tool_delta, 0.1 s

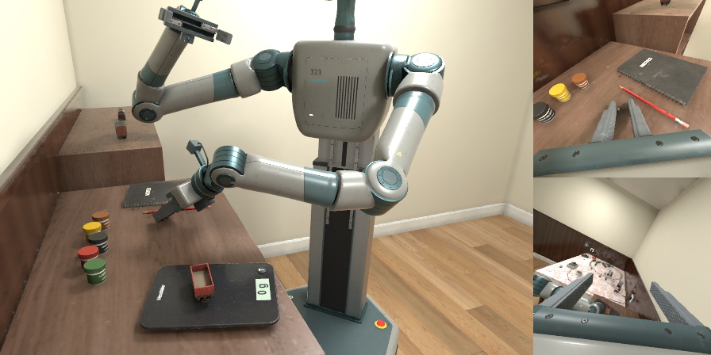R -152 -13 933, 31 7 -95, -89 -32 -32, 128. L -252 417 860, -68 61 41, 51 -1 86, 27. Camera 436, 0 35 94, 100 0 0

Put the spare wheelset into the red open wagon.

R500500500500500500500 L508499494500500500496
